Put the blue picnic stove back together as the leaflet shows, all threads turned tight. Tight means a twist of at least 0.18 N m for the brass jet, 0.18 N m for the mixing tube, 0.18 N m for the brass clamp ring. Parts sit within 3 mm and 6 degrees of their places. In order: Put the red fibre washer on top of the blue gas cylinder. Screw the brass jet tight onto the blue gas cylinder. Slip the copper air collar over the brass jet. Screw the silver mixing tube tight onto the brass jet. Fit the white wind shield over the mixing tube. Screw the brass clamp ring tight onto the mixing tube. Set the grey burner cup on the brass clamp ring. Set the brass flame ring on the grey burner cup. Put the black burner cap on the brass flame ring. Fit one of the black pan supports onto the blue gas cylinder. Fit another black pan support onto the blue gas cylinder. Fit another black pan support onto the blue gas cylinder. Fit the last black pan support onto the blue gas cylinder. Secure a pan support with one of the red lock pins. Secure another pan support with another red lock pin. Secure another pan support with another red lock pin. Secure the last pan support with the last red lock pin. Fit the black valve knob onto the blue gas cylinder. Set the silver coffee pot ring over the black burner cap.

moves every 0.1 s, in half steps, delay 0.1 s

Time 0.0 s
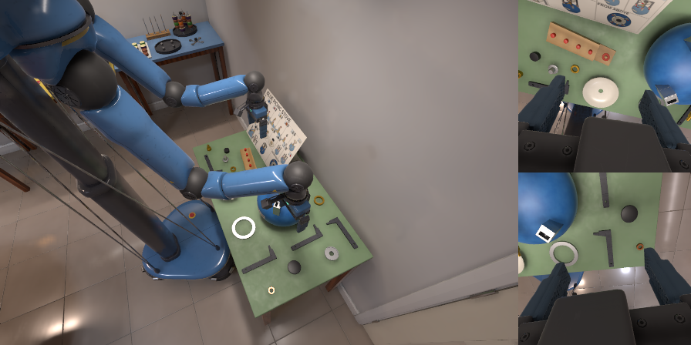C554 R515682337500600500548500412094e440648351 L486682443500600500548500412094e408638448

hold
B500498499
B500491498
B499482496
B498473494
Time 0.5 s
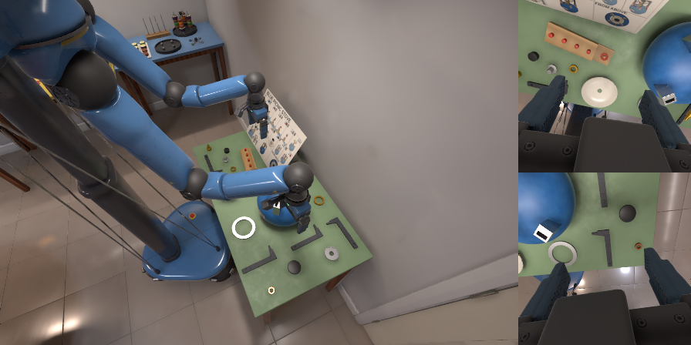C554 R515682336500600499547499412094e440648349 L487682441500600500547500412094e408638447

B498466492
R503504490 B498460491
B497455490
B497453490
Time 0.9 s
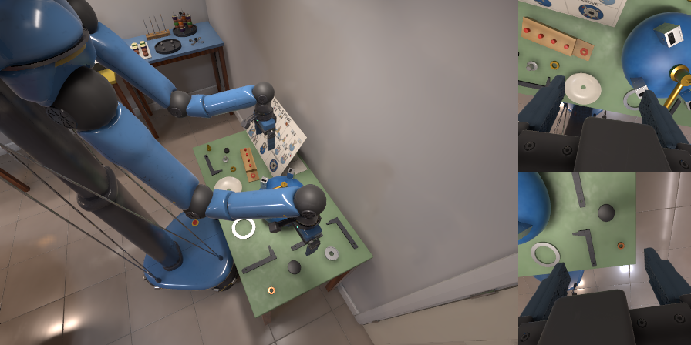C554 R521682316500600500545500411094e445648335 L495682422500600500545500411094e416638433

B497453490
L498498501 B497453489
B497455489
B498460491
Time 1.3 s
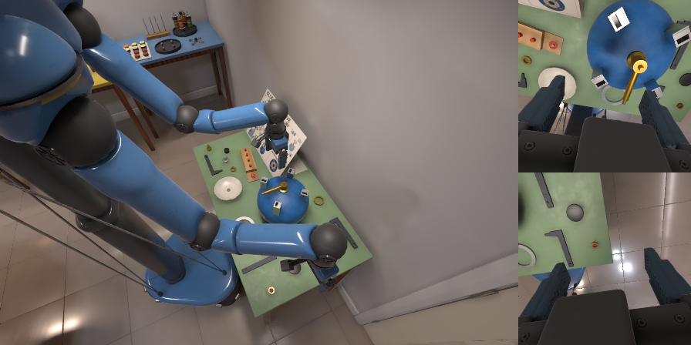C554 R527682292500600500542500409094e452648312 L505682398500600500542500409094e426637411

B498465492
B498471493
B499479495
B500489498
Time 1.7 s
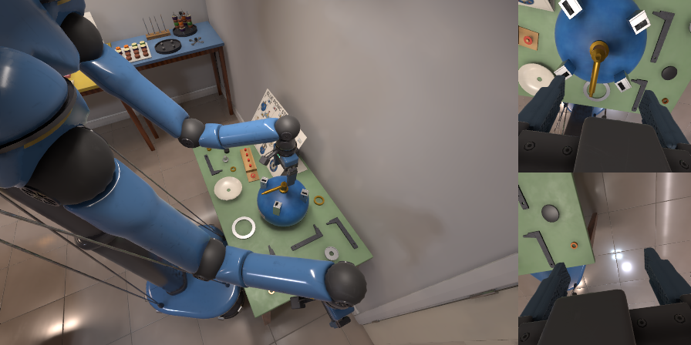C554 R531683273500600500540500408094e457648295 L512682381500600500540500408094e433638395

hold
hold
hold
hold
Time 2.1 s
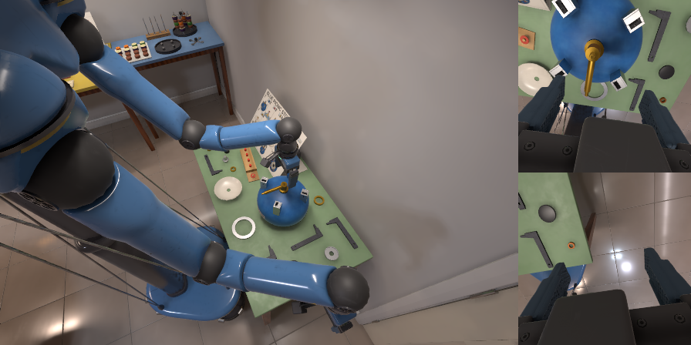C554 R531682273500600500540500408094e457648293 L512682380500600500540500408094e434638392

hold
hold
hold
hold
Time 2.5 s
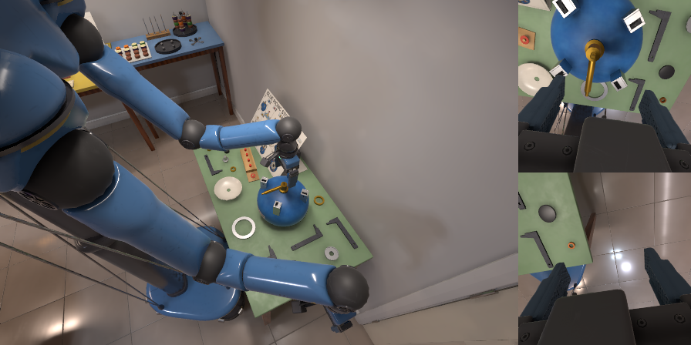C554 R531682272500600500540500408094e457648293 L512682380500600500540500408094e434638392

hold
L491510516
L481520530
L469530549501502498500
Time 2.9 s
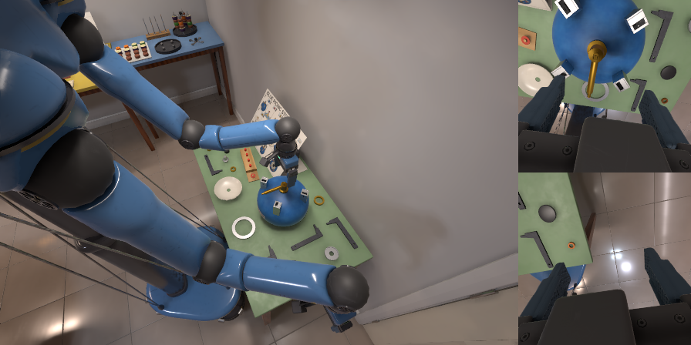C554 R531682273500600500540500408094e457648292 L511684382500600500540500408094e433638393

L462536566501504498460
L455540576501506498460
L452542580502506499460
L452546578502506499500
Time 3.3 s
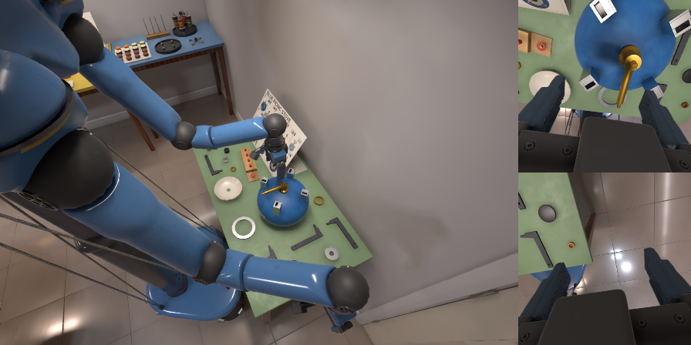C554 R531682272500600500540500408094e457648293 L502692397501600500536500407094e424645399

L453548576501506498500
L454554574500506500460
L455558570502506501472
L456562564502506501500
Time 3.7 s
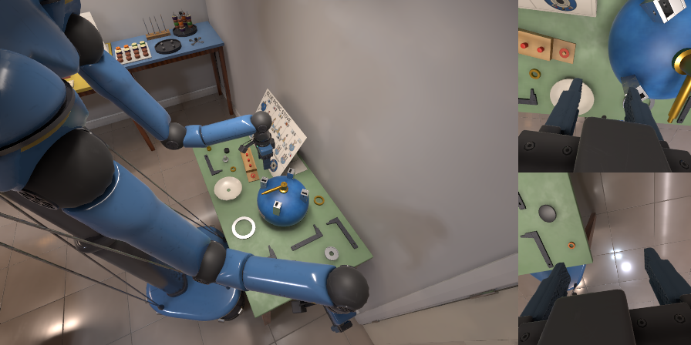C554 R531682273500600500540500408094e457648293 L491704414502600500532500405047e412650404

L459566563500506500500
L460572557500504500500
L464578552501504502500
L468584545501504502500
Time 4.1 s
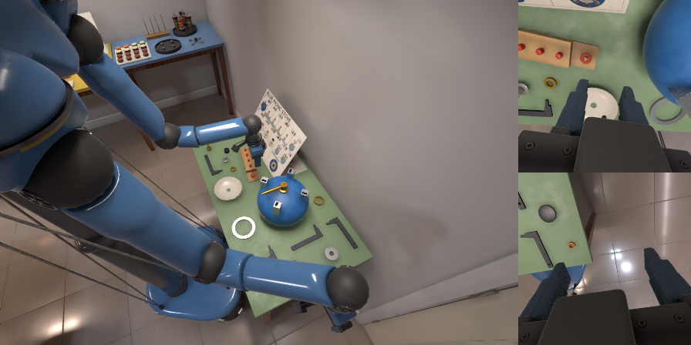C554 R531682272500600500540500408094e457648293 L482719427502600500528500404041e405652407

L475588536499504502500
L480588525499504502500
L487582517
L493564508
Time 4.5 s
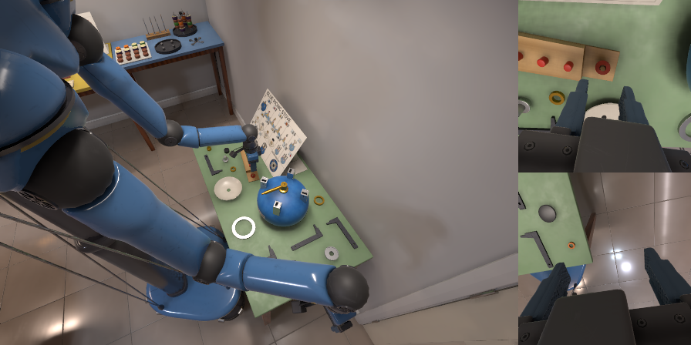C554 R531682272500600500540500408094e457648293 L477739434500600500525500403041e406651410

L499540504
L498518501
L498504499
hold
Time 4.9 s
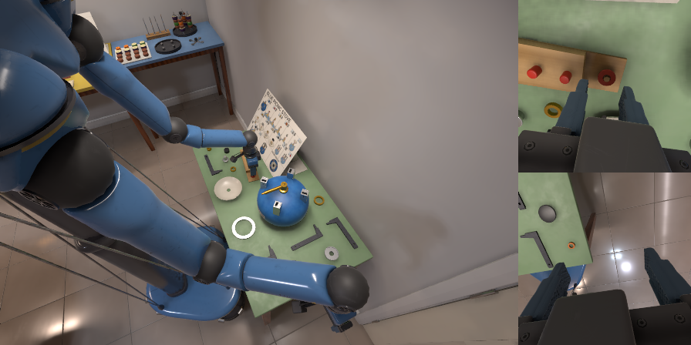C554 R531682273500600500540500408094e457648293 L476747435500600500525500403041e411649411

hold
L502512499500502500500
L502526499
L502534499
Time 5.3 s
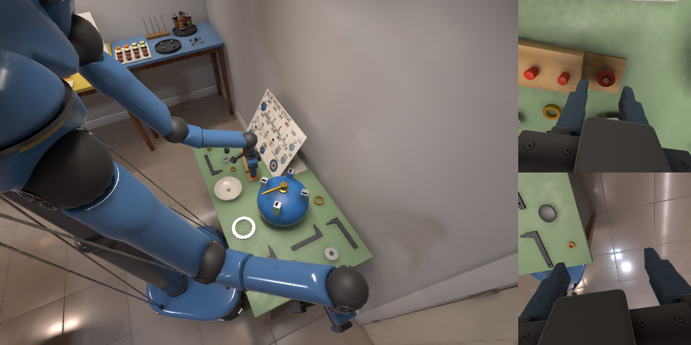C554 R531682272500600500540500408094e457648293 L476749435500600500524500403041e412649412

L503538497
L501532498
L500520500
L500510500
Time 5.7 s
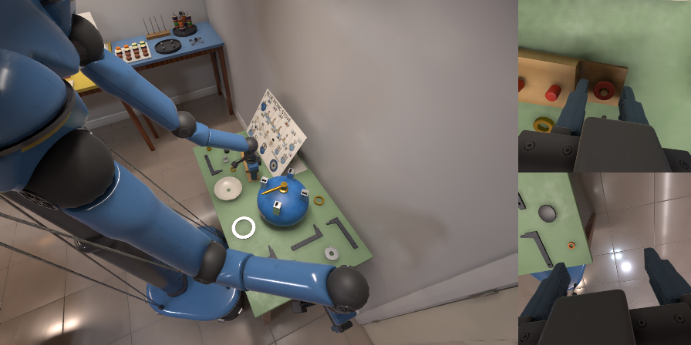C554 R531682272500600500540500408094e457648293 L477757435500600500524500403041e419646414

L500502500
hold
L500498500500500500480
hold
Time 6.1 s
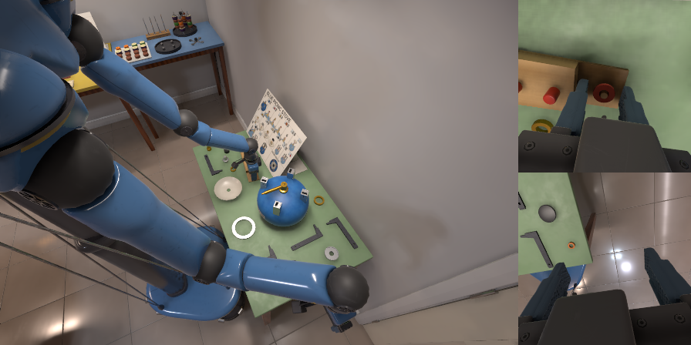C554 R531682272500600500540500408094e457648293 L477757435500600500524500403041e421644415

L500500500
hold
hold
hold
hold
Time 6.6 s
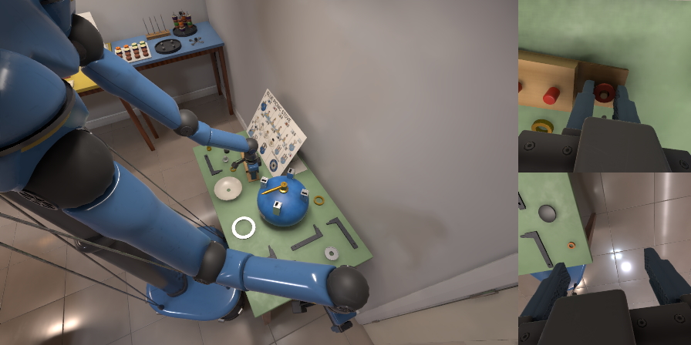C554 R531682272500600500540500408094e457648293 L477757435500600500524500403026e422644415

hold
L500482500
L501462498
L507440492
L515422484
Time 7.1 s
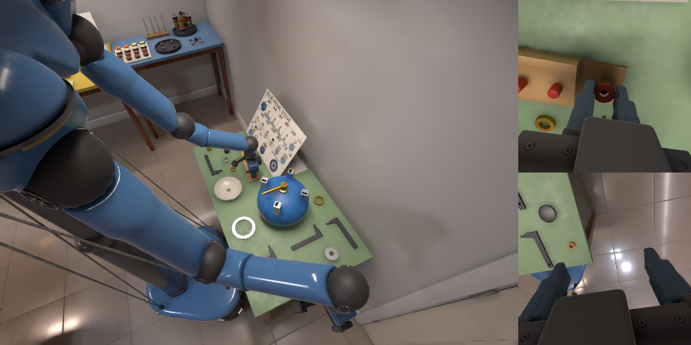C554 R531682273500600500540500408094e457648293 L477753435500600500524500403026e416647413

L527414470501502498500
L539410457
L548412449502500501500
L551418446
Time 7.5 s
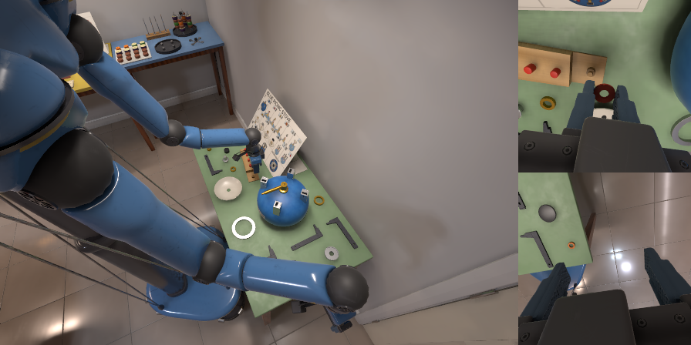C554 R531682272500600500540500408094e457648293 L483735428501600501524501403026e409650408

L552422442500502500500
L553422438
L551426433
L551430432498502501500
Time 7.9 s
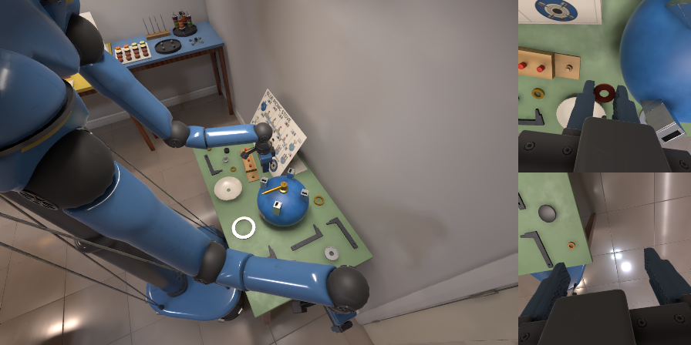C554 R531682272500600500540500408094e457648293 L494717416501600502523501403026e415648405

L550434427498504501500
L551436425
L547444424
L540456426498502501500
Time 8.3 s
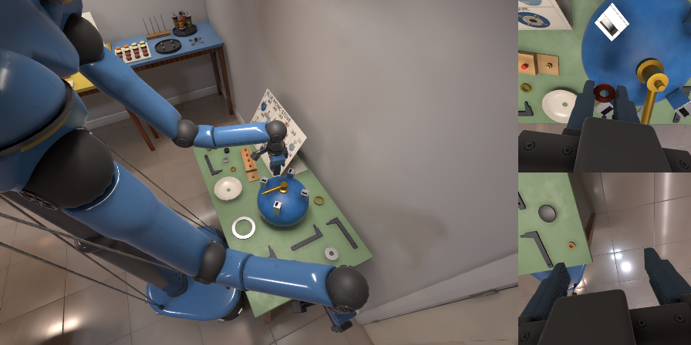C554 R531682272500600500540500408094e457648293 L506702400501600501521501402026e426643400

L526480445
L514500467
L506506485
hold
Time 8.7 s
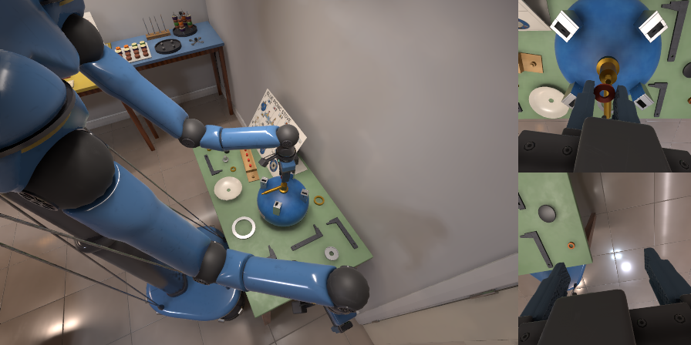C554 R531682272500600500540500408094e457648293 L512697387500600500521500402026e433639396

hold
hold
L498514499
L498528499
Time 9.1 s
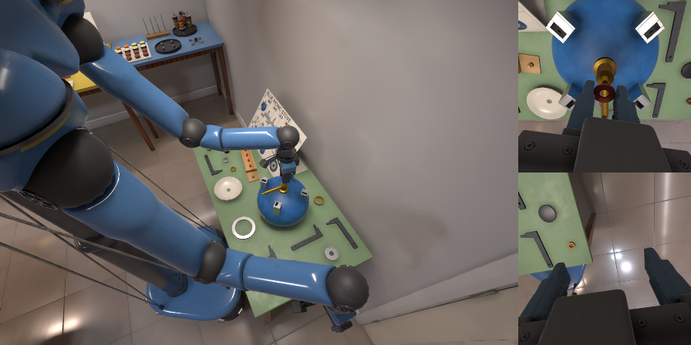C554 R531682273500600500540500408094e457648293 L513697387500600500521500402026e433639395

L498530499
L499524502
L499518502
L500512500
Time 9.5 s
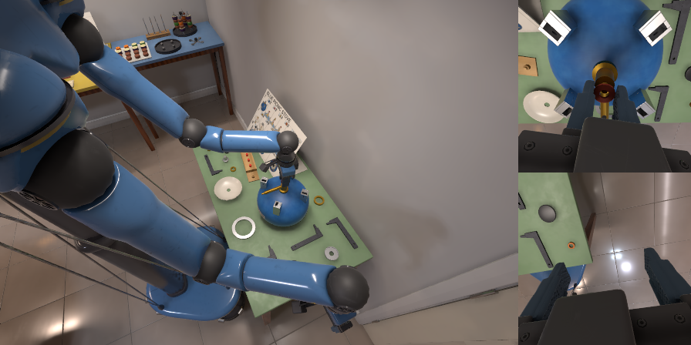C554 R531682272500600500540500408094e457648293 L512703387500600500521500402026e433638395

hold
hold
L500500500
hold
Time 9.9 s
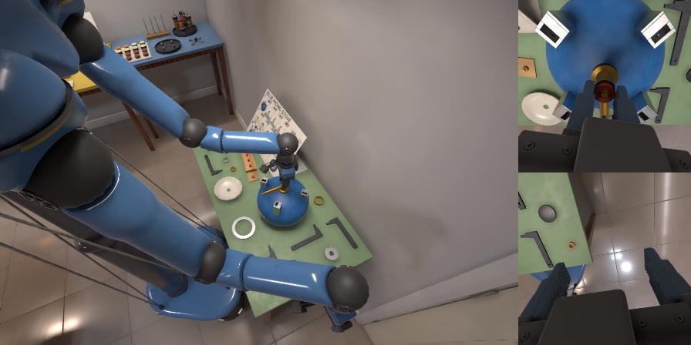C554 R531682272500600500540500408094e457648293 L513705387500600500521500402026e433638395

hold
L500506500
L498512499500500500511
hold
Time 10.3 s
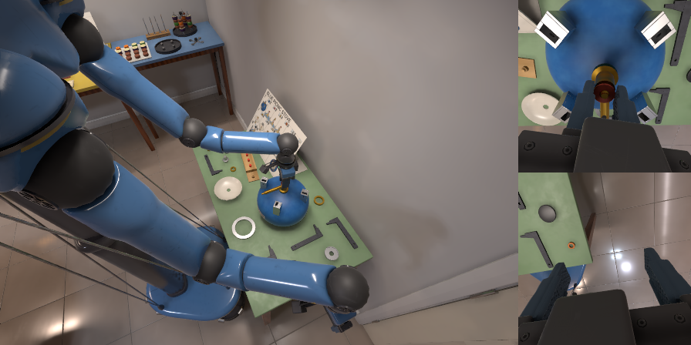C554 R531682272500600500540500408094e457648293 L513706387500600500521500402026e434638395

L500502500
hold
L499496502
L500480500
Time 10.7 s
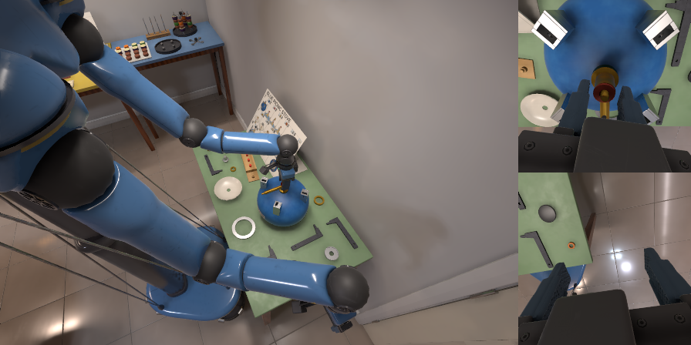C554 R531682272500600500540500408094e457648293 L512707387500600500521500402037e434638395

L498466501
L488464511
L474472526500498500500
L453488549500486500500
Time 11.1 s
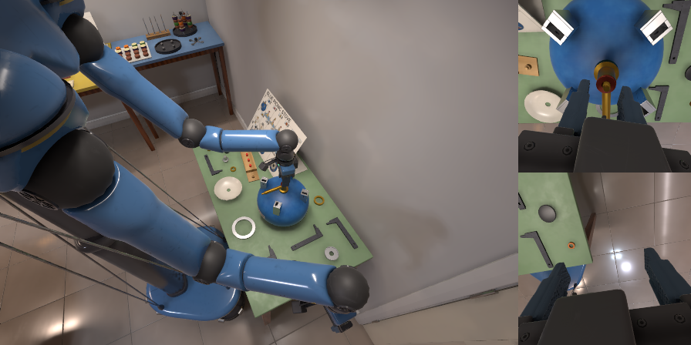C554 R531682272500600500540500408094e457648293 L512701388500600500521500402037e432639396

L437504567500472500500
L428516577500462500500
L426522576499456502505
L426526576499450502500
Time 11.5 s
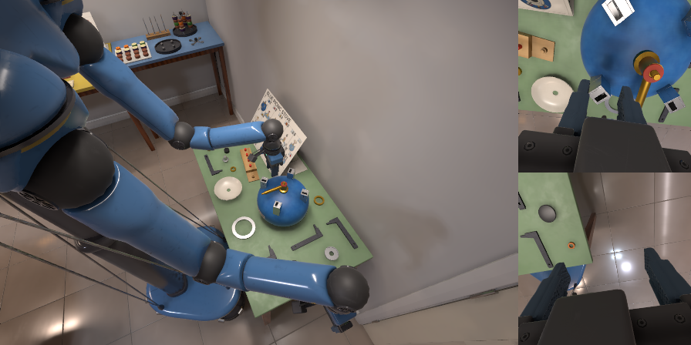C554 R531682272500600500540500408094e457648293 L499701401501600500539499408037e419647401

L426528574502448501500
L426530574502446501500
L426532574499446502500
L427532572499444502500
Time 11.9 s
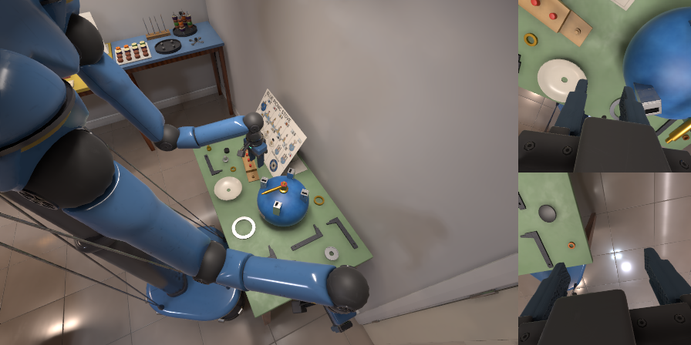C554 R531682272500600500540500408094e457648293 L482707418500600500572500430042e403652405

L427534572502442501500
L427536572502442501500
L429536573502442501500
L429536573502440501500
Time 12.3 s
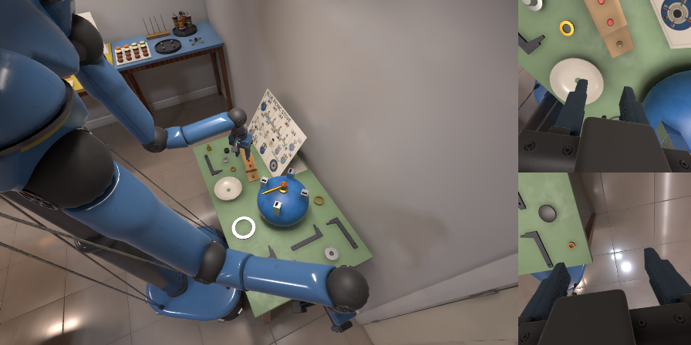C554 R531682273500600500540500408094e457648293 L466715435500600499595500468042e392654405

L427538572502440501500
L429538571502442501500
L429540571501444502500
L429540571502446501500
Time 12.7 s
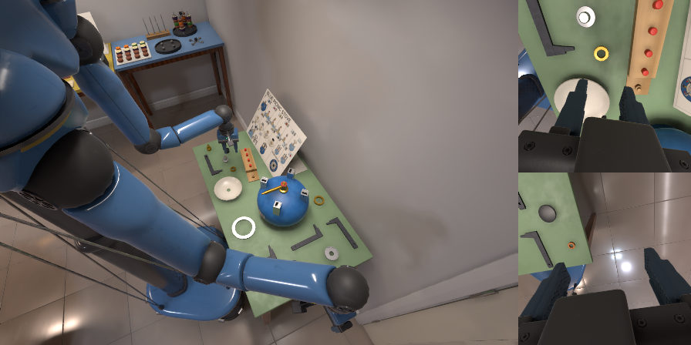C554 R531682272500600500540500408094e457648293 L449723451500600499599500514042e385655404

L429540571502446501500
L429542571502448501500
L429544571502452501500
L430546569502454501500
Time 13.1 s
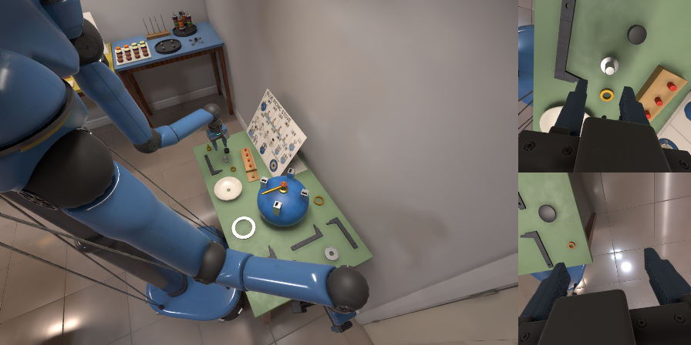C554 R531682272500600500540500408094e457648293 L433733466500600500585500553042e385655406

L432548570502458501500
L435548566502466501500
L441548560502476501500
L458540544
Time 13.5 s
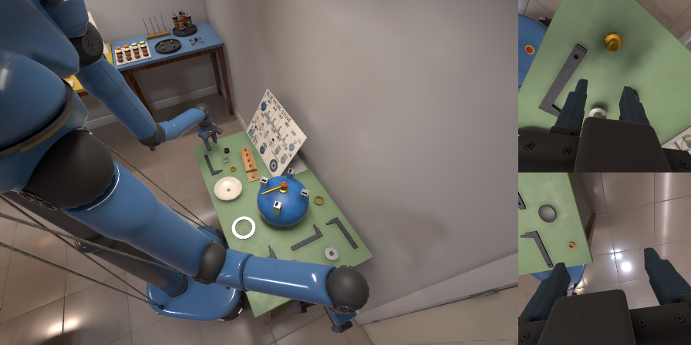C554 R531682272500600500540500408094e457648293 L418743481500600500564500577042e387654414

L475528528500498500500
L488514513
hold
hold
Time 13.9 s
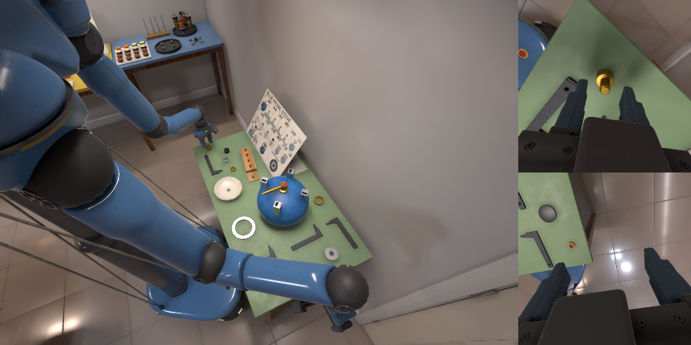C554 R531682273500600500540500408094e457648293 L411750488500600500559500580042e388652422

hold
hold
hold
L499512502
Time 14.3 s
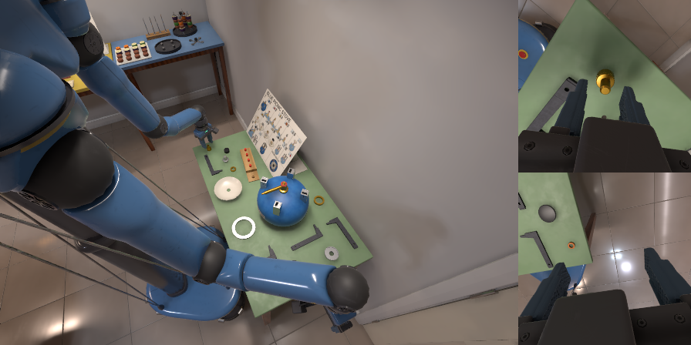C554 R531682272500600500540500408094e457648293 L411750488500600500560500580042e388652422

L499526502
L501534502
L500538500
L500532500
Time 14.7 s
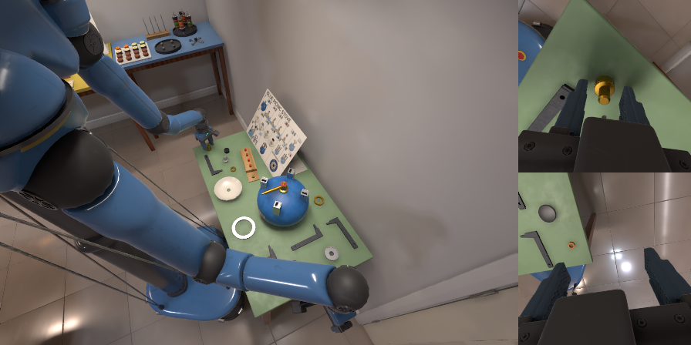C554 R531682272500600500540500408094e457648293 L411756488500600500560500580042e390651426

L500520500
L500508500
hold
hold
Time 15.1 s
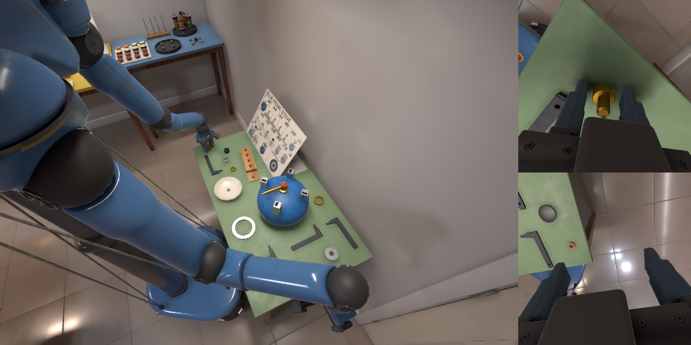C554 R531682273500600500540500408094e457648293 L411760488500600500560500580042e391649431

L499500498502500501472
hold
L500500500
hold
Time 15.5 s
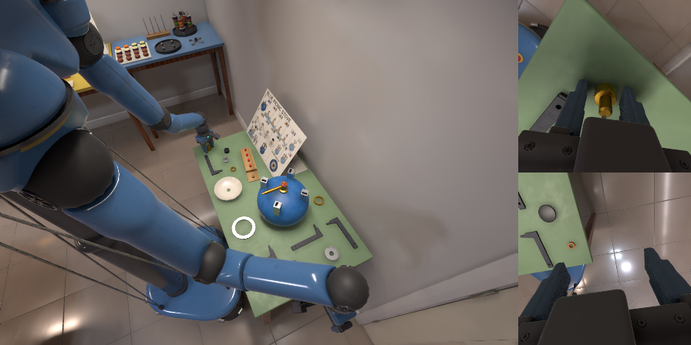C554 R531682272500600500540500408094e457648293 L411760488500600501560499580038e391650430

hold
hold
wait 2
L500484500
L502468499
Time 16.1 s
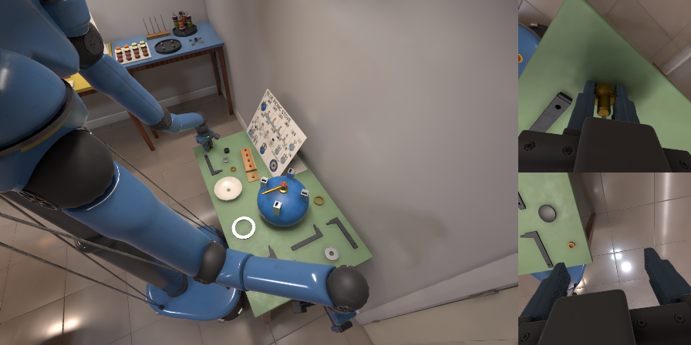C554 R531682272500600500540500408094e457648293 L411760488500600501560499580025e391650430

L515460484
L533456466
L551450448499498502500
L562446439500496500500
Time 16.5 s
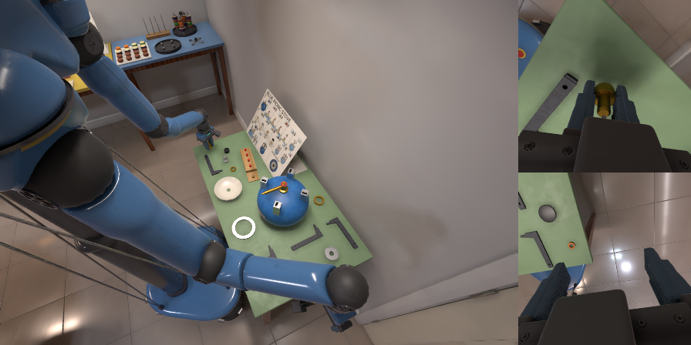C554 R531682273500600500540500408094e457648293 L415752484500600501560499580025e389653420

L565448434500496500500
L566450430498496499500
L568450430498496499500
L568452430
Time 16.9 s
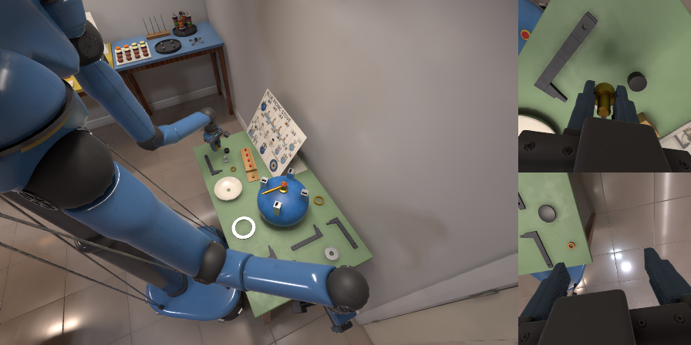C554 R531682272500600500540500408094e457648293 L429740470499600501557499582025e386655408

L570452431500496500500
L571452429
L571454429498496499500
L571456429498496499500
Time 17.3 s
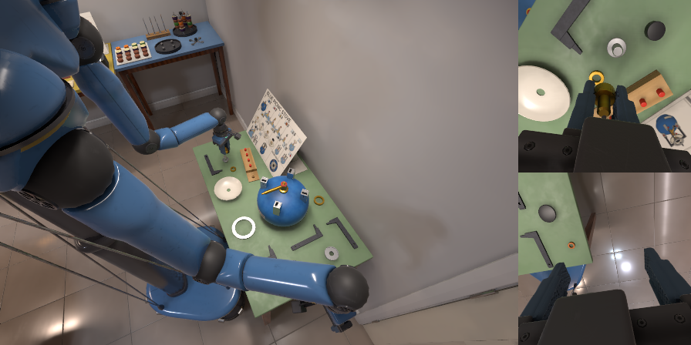C554 R531682273500600500540500408094e457648293 L444729454499600502555499583025e384655404

L573454429498496499500
L573454429498496499500
L573456429498496499500
L573456429500496500500
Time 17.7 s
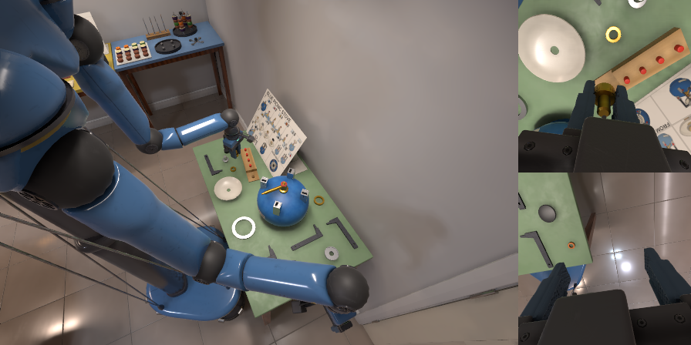C554 R531682272500600500540500408094e457648293 L460719439499600501553500585025e388655404

L573456429500496500500
L575458428498496499500
L575458428498496499500
L573458428499496498500
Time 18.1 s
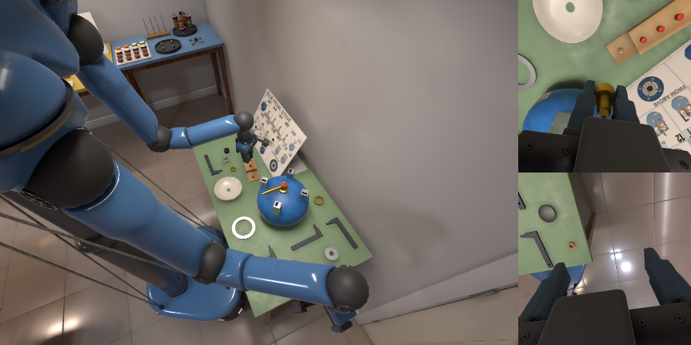C554 R531682272500600500540500408094e457648293 L476710423499600501550500586025e399653405

L571460427
L573462428498498499500
L573462428498496499500
L573464428
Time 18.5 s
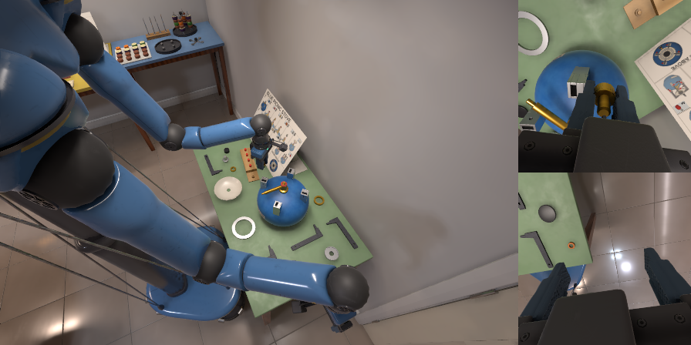C554 R531682272500600500540500408094e457648293 L493701407499600501548500588025e413649402

L571472429
L567480434500498500500
L549496452
L529508471
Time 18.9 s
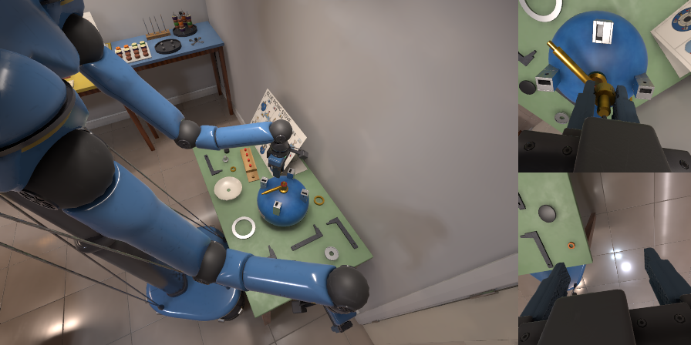C554 R531682272500600500540500408094e457648293 L509695391499600501547500589025e430641397

L510508488499500498500
L501502498
hold
hold
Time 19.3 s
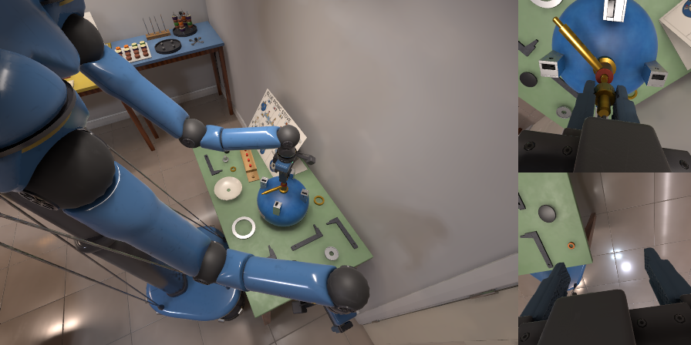C554 R531682272500600500540500408094e457648293 L513696387500600500546500589025e433639395

L500516500
L500532500
L500532500
L500524500
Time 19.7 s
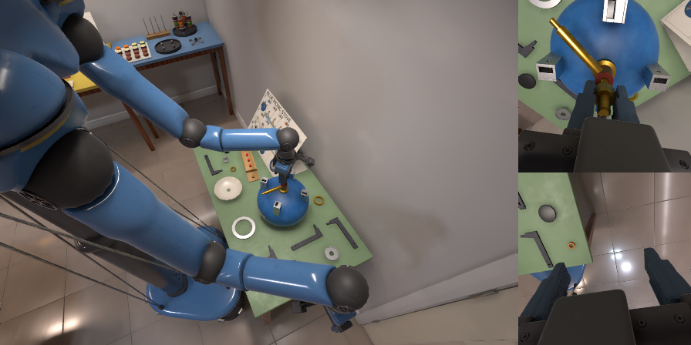C554 R531682272500600500540500408094e457648293 L512700387500600500546500589025e433639395

L500518500
L499512502
L500506500
hold
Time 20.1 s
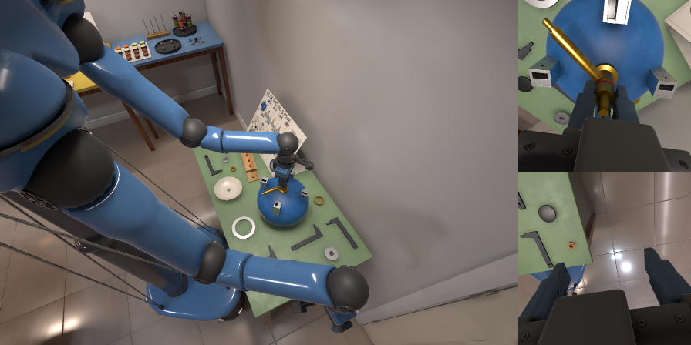C554 R531682272500600500540500408094e457648293 L512705387500600500546500589025e434638395

L499504502
hold
L499504502500508500500
L499504502500548500500
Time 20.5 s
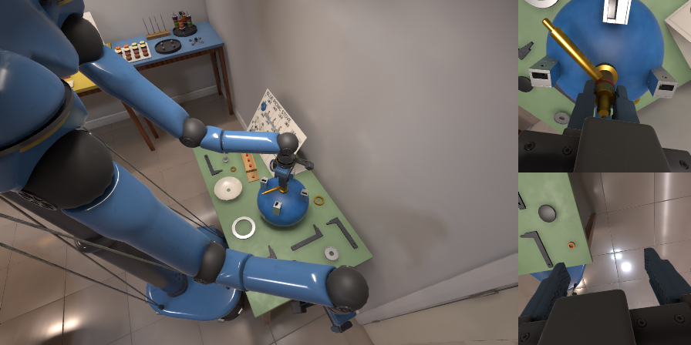C554 R531682272500600500540500408094e457648293 L512705387500600500547500588025e434638395

L499504502500592500500
L499504502500610500500
L499504502500614500500
L499504502500616500500
